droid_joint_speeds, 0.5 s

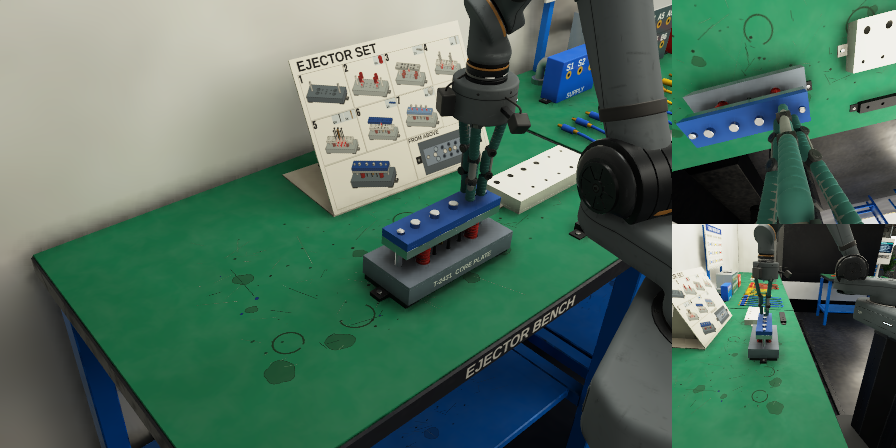R joints 26 6 21 117 -14 49 -58, 466 -240 128, -1 -1 -100, 24 -97 1, 15. Torso joints 761. Base. Camera 92 699 722, 47 -68 -56, -82 -57 0

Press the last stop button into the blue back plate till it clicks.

[-0.01, 0.00, 0.01, -0.01, 0.00, 0.00, 0.02, 0.94, 0.000, 0.000, 0.000, 0.000]
